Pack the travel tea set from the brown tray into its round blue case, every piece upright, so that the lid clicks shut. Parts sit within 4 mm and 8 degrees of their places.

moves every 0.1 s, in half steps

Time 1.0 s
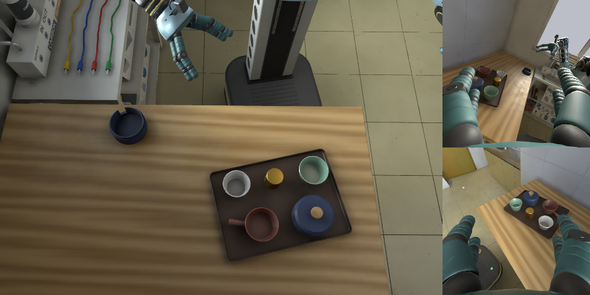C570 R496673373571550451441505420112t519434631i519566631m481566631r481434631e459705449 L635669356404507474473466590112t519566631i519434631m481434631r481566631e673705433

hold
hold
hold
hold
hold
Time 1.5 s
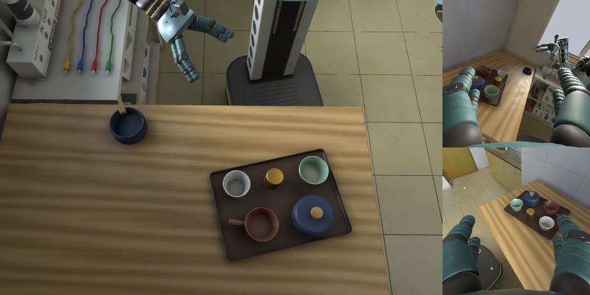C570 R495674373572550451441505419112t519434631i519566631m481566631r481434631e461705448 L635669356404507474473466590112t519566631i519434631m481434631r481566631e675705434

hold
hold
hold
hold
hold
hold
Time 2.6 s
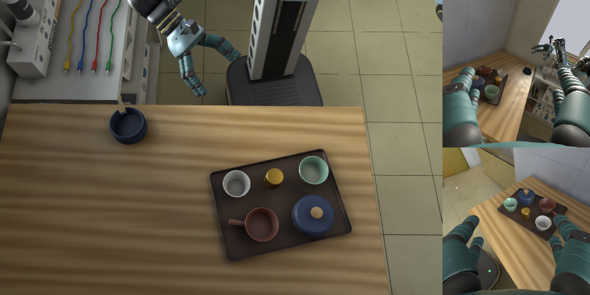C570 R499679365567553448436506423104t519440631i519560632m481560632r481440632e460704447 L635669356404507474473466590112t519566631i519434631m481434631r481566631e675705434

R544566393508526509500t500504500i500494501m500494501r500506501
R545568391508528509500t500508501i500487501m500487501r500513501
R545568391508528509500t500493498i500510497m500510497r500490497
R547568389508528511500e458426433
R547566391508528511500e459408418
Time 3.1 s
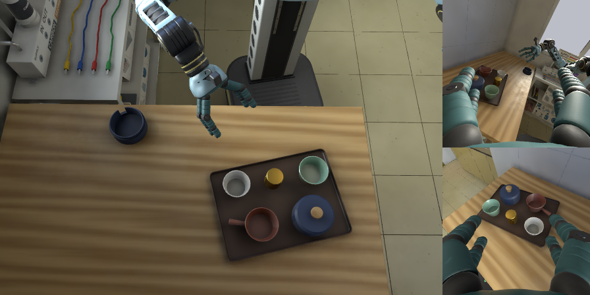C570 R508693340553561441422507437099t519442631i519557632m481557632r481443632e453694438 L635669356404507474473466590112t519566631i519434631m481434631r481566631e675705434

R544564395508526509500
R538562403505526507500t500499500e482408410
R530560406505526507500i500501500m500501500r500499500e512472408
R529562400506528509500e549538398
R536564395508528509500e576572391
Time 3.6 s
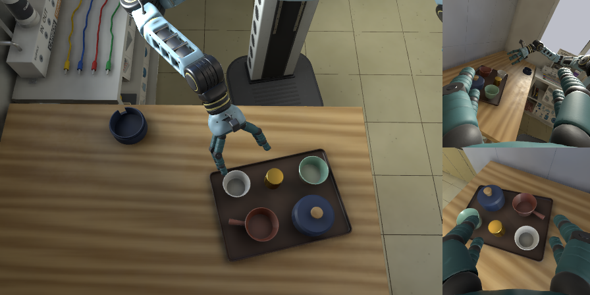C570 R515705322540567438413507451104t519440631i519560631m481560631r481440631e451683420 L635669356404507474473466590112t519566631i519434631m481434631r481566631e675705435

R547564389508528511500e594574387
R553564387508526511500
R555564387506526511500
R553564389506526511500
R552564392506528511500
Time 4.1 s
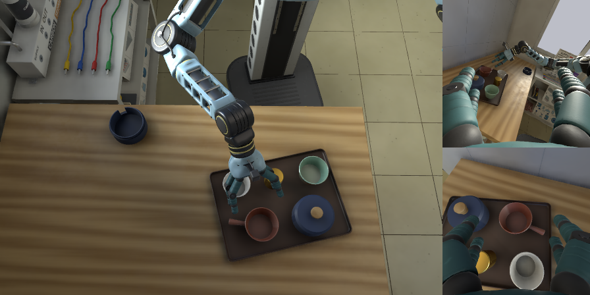C570 R524720297523574437405504469104t519440631i519560631m481560631r481440631e471695399 L635669356404507474473466590112t519566631i519434631m481434631r481566631e675705435

R546558403506524511500
R539546421506520509500
R528532447503514505500
R515516473
R506506489
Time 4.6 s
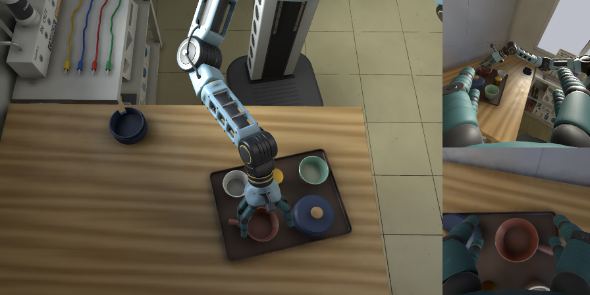C570 R529728284513577437402500480104t519440631i519560631m481560631r481440631e488696387 L635669356404507474473466590112t519566631i519434631m481434631r481566631e675705435

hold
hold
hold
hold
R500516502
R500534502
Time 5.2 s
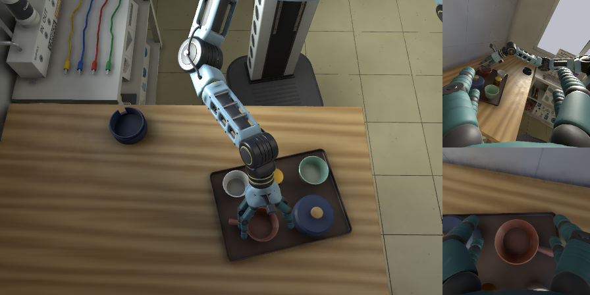C570 R530729284513577437402500480104t519440631i519560631m481560631r481440631e488696387 L635669356404507474473466590112t519566631i519434631m481434631r481566631e675705435

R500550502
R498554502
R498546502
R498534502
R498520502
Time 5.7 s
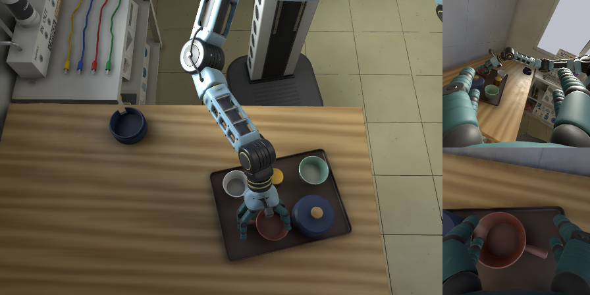C570 R530738284513577437402500480104t519440631i519560631m481560631r481440631e490698388 L635669356404507474473466590112t519566631i519434631m481434631r481566631e675705435

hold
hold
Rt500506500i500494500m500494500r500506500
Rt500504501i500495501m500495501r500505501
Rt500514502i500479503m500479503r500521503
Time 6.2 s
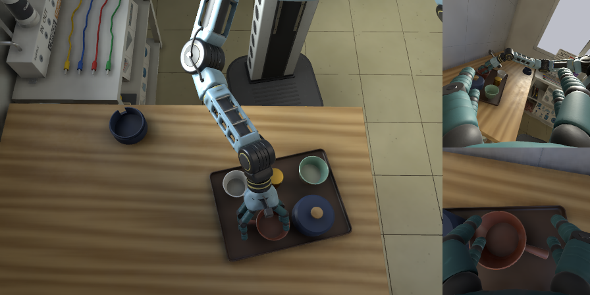C570 R529739284513577437402500480095t519444632i519556632m481556632r481444632e490698388 L635669356404507474473466590112t519566631i519434631m481434631r481566631e675705435

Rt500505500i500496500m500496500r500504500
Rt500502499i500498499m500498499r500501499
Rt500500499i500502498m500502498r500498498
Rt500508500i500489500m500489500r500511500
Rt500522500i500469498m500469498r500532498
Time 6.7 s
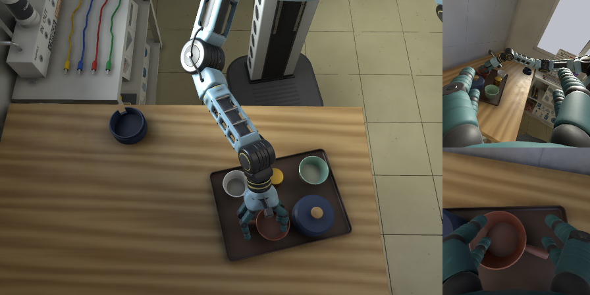C570 R530739284513577437402500480075t519454632i519545632m481545632r481455632e490698388 L635669356404507474473466590112t519566631i519434631m481434631r481566631e675705435

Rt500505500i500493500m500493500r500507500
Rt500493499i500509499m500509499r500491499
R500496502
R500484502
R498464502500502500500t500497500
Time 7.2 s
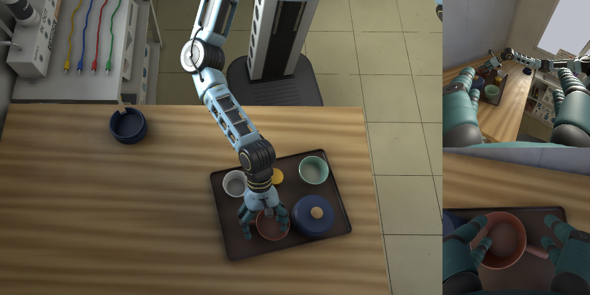C570 R530738284513577437402500480080t519452631i519548631m481548631r481452631e490698388 L635669356404507474473466590112t519566631i519434631m481434631r481566631e675705435

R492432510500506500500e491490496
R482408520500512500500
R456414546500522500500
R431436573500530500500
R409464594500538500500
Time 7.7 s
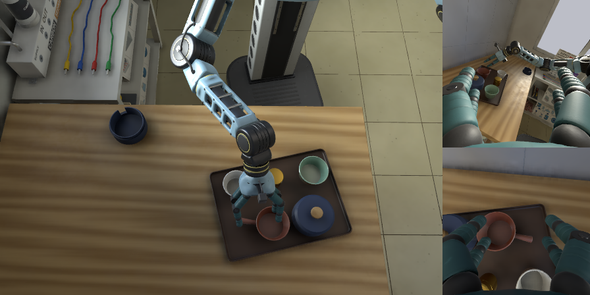C570 R522724291505576436400500492082t519451631i519549631m481549631r481451631e483697390 L635669356404507474473466590112t519566631i519434631m481434631r481566631e675705435

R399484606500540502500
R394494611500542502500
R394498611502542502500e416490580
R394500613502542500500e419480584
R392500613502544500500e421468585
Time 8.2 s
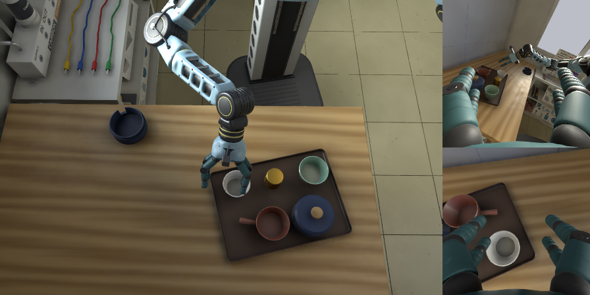C570 R502723312488576436402501520082t519451631i519549631m481549631r481451631e465696406 L635669356404507474473466590112t519566631i519434631m481434631r481566631e675705435

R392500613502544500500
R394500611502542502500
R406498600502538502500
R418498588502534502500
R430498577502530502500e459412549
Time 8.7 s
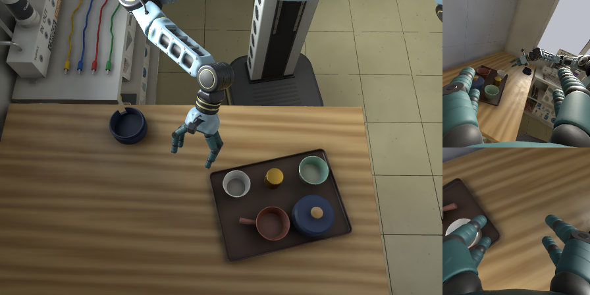C570 R482723332472576442411501545082t519451631i519549631m481549631r481451631e450681422 L635669356404507474473466590112t519566631i519434631m481434631r481566631e675705434

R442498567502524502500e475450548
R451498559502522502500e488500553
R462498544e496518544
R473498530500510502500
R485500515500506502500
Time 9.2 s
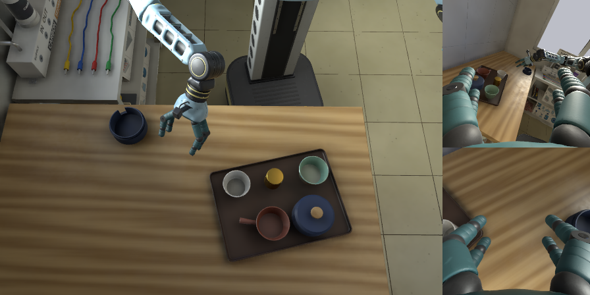C570 R474722341465577446416500554082t519451631i519549631m481549631r481451631e447678431 L635669356404507474473466590112t519566631i519434631m481434631r481566631e675705434

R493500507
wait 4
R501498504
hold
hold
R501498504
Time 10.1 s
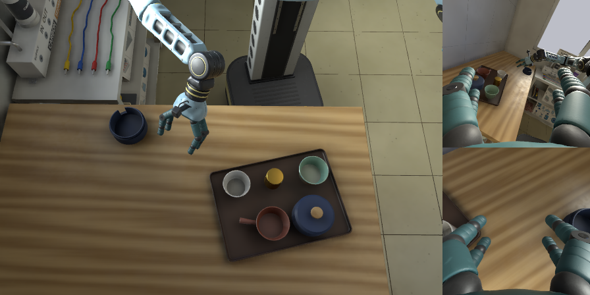C570 R474722341464577446417500555082t519451631i519549631m481549631r481451631e447678432 L635669356404507474473466590112t519566631i519434631m481434631r481566631e675705434

hold
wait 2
R516500489500492500500t500491500i500510500m500510500r500490500
R531500473498482500500t500489500i500511500m500511500r500489500
R545502460498474500500i500510500m500510500r500490500e496444452
R552502453498470498500e505482456
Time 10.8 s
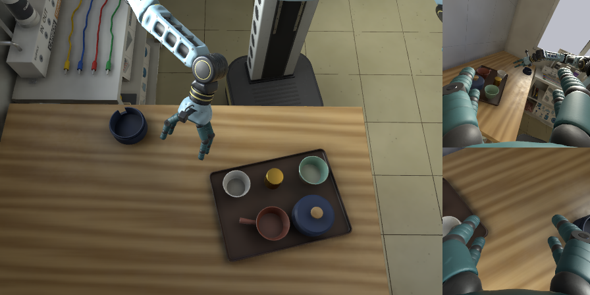C570 R479723337469576443412500547103t519440631i519559631m481559631r481441631e447674428 L635669356404507474473466590112t519566631i519434631m481434631r481566631e675705434

R559502447498466498500
R571504437498458498500
R587506425498450498500
R599506415498444498500
R607504411496442499500
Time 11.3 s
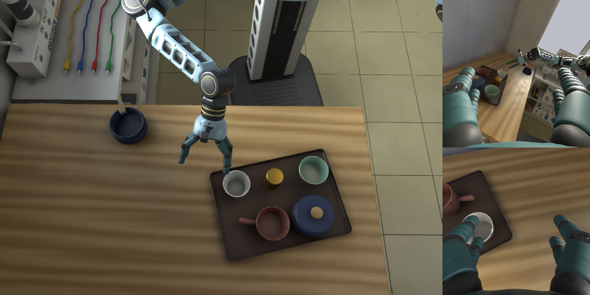C570 R491724325485576437403500524105t519440631i519560631m481560631r481440631e452685420 L635669356404507474473466590112t519566631i519434631m481434631r481566631e675705434

R608504409494442499500
R609504411494442499500
R607504411494442499500
R605504412496440499500
R605504412496440499500
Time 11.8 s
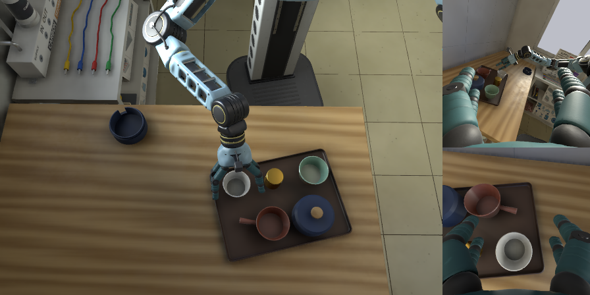C570 R514726305512575435402501482105t519440631i519560631m481560631r481440631e464695406 L635669356404507474473466590112t519566631i519434631m481434631r481566631e675705435

R605504412496442499500
R603504414494442499500
R600504419494444499500
R586502432494452499500
R567500448496464499500
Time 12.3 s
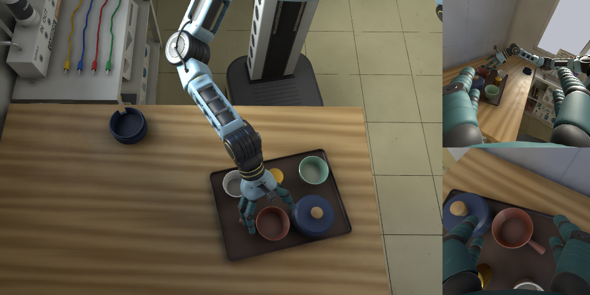C570 R532727291533574442413500451105t519440631i519560631m481560631r481440631e480696391 L635669356404507474473466590112t519566631i519434631m481434631r481566631e675705435

R542498467496478499500
R523498483498488498500
hold
hold
R500498502
hold
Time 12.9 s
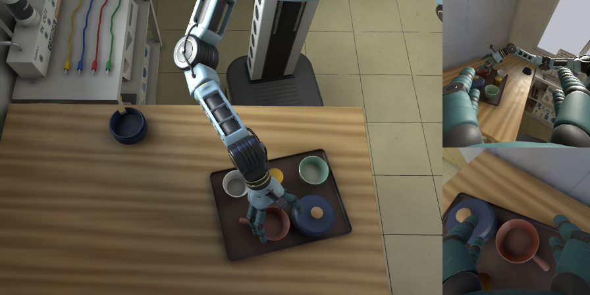C570 R537727286540573444418500442105t519440631i519560631m481560631r481440631e486694387 L635669356404507474473466590112t519566631i519434631m481434631r481566631e675705435

R500500502
R498514500
R498532500
R498548500
R500554502
R500548502
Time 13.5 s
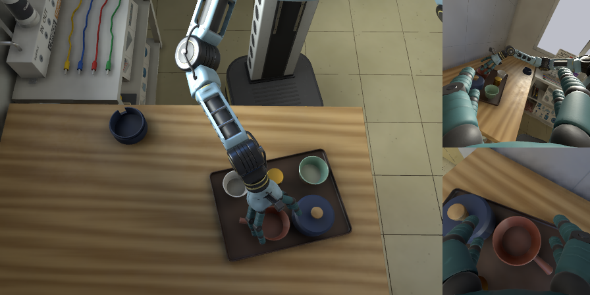C570 R537734286540573444418500442105t519440631i519560631m481560631r481440631e487696388 L635669356404507474473466590112t519566631i519434631m481434631r481566631e675705435

R500536502
R498522502
R498512502
hold
Rt500505500i500496500m500496500r500504500
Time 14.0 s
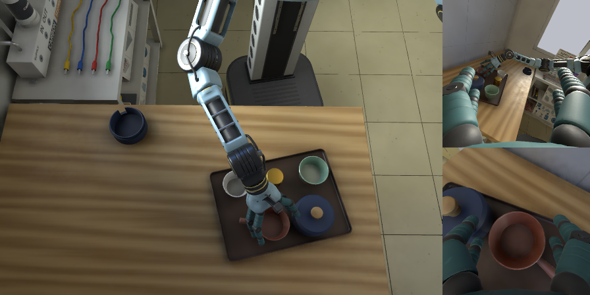C570 R537739286540573444418500442105t519440631i519560631m481560631r481440631e488697388 L635669356404507474473466590112t519566631i519434631m481434631r481566631e675705435

Rt500507501i500495501m500495501r500505501
Rt500512502i500482503m500482503r500518503
Rt500504500i500496500m500496500r500504500
Rt500502499i500499499m500499499r500501499
Rt500500498i500502498m500506498r500494498
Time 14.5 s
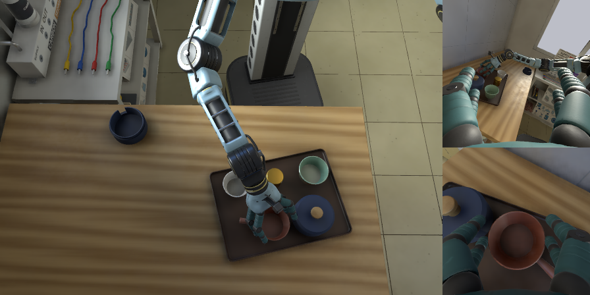C570 R537739286539573444418500442086t519449632i519551632m481553632r481448632e488697388 L635669356404507474473466590112t519566631i519434631m481434631r481566631e675705435

Rt500502499i500499499
Ri500497499
Rt500512501i500483501m500480501r500520501
Rt500501500i500499500m500496500r500503500
Rt500498500m500496500r500503500
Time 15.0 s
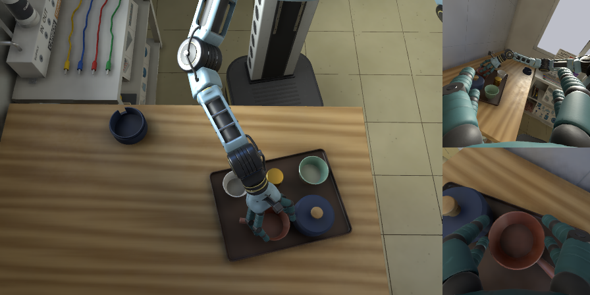C570 R537739286539573444418500442070t519456632i519543632m481551632r481449632e488697388 L635669356404507474473466590112t519566631i519434631m481434631r481566631e675705435

Rm500498499r500502499
R500496502m500496499
R500482502
R498464502m500495500r500504500e499496496
R495430505500502500500e491488496
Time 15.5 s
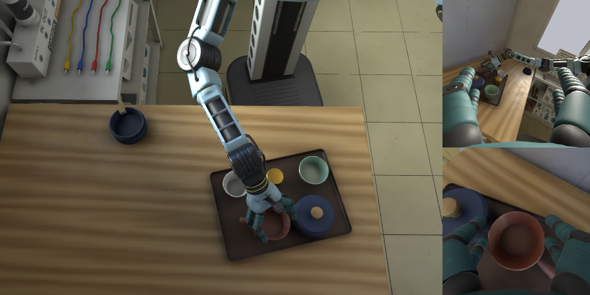C570 R537737286540573444418500442082t519451631i519549631m481551630r481448631e488697388 L635669356404507474473466590112t519566631i519434631m481434631r481566631e675705435

R491404514500506500500m500495501r500505500
R469404539500516500500
R444422568500526500500m500494501r500506500
R421452593500534500500
R407476606500536500500r500506501
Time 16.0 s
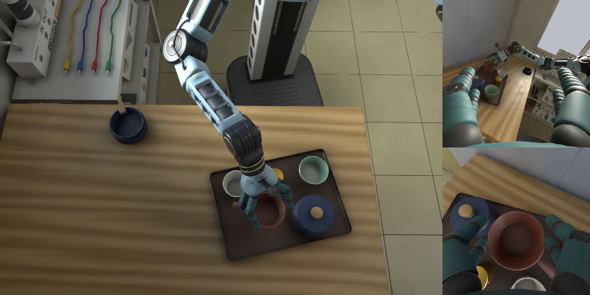C570 R530722294533573440412500452082t519451631i519549631m481551631r481449630e476695394 L635669356404507474473466590112t519566631i519434631m481434631r481566631e675705435

R402490613500538500500m500493501
R403496615502538500500r500507501e400468600
R403498617502538502500m500493501e404448601
R403500617502536502500m500492501r500508501e408420600
R408498612500536502500
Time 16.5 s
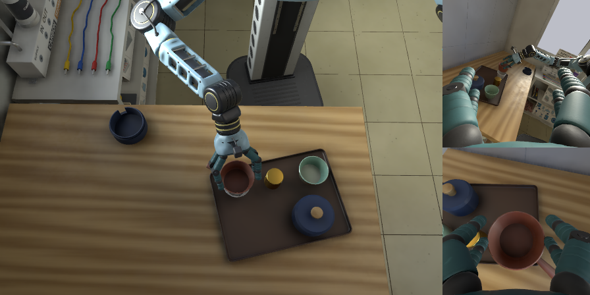C570 R510721315516573433403500477082t519451631i519549631m481551631r481449630e456688414 L635669356404507474473466590112t519566631i519434631m481434631r481566631e675705435

R415498605500532502500
R424498601500530502500r500509501e456266544 Le500500500
R425498605502530502500m500491501e490244531
R417500613504534499500
R404500619504538499500r500510502
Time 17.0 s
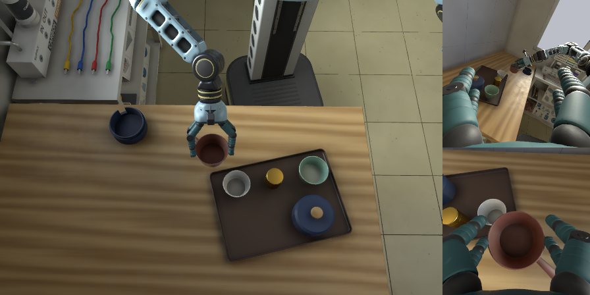C570 R494721335501572431400499498082t519451631i519549631m481551631r481449631e447647424 L635669356404507474473466590112t519566631i519434631m481434631r481566631e675705435

R402498613504538499500
R417498596502532500500m500490501r500510501
R440498569502524500500
R465500540502514500500r500511501
Rm500489501
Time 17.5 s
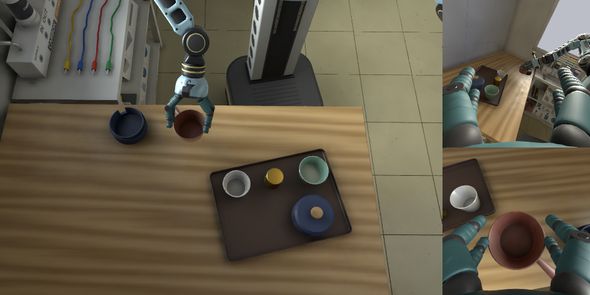C570 R479720352488573432402500517082t519451631i519549631m481551631r481450631e451630435 L635669356404507474473466590112t519566631i519434631m481434631r481566631e675705435

R494500509
Rr500511500
R499498504m500488501
hold
Rr500512500
R491498504500502500500m500487501
